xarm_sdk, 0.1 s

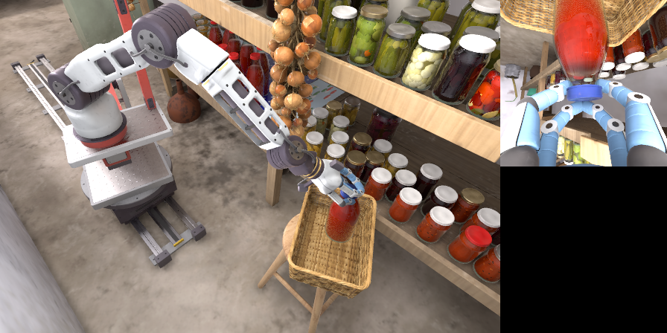R 954 576 294, 39 70 -59, -87 49 0, 31, tips 18 -23 146, 18 25 146, -18 2 146, -18 -7 146. Base. Camera 1269 76 959, -59 32 -74, 47 88 0
arm.set_servo_cartesian([953.7, 575.7, 293.8, -179.7, 53.6, -118.8])
arm.set_gripper_position(212)
arm.move_thumb(17.9, -22.9, 145.6)
arm.move_index(18.4, 24.5, 145.9)
arm.move_middle(-18.4, 2.5, 145.8)
arm.move_ring(-18.4, -6.6, 145.7)
base.move(0.0, 0.0, 0.0)

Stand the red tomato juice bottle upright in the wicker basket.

arm.set_servo_cartesian([953.0, 575.6, 257.6, -179.7, 53.6, -118.3])
arm.set_gripper_position(114)
arm.move_thumb(17.7, 5.3, 132.6)
arm.move_index(20.4, -19.4, 120.9)
arm.move_middle(-18.4, -38.3, 113.0)
arm.move_ring(-18.4, 34.2, 114.8)
base.move(-0.2, 0.0, 0.0)
